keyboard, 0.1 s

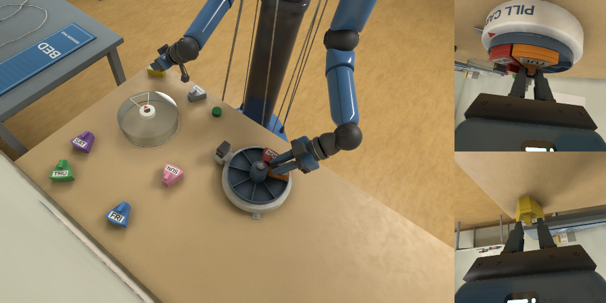R -218 826 890, -59 70 42, -58 0 -82, 30. L 201 789 429, -77 63 -10, 13 0 -99, 21. Base. Camera 1677, 6 85 52, 100 -7 0

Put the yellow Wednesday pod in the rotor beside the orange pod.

R> x30
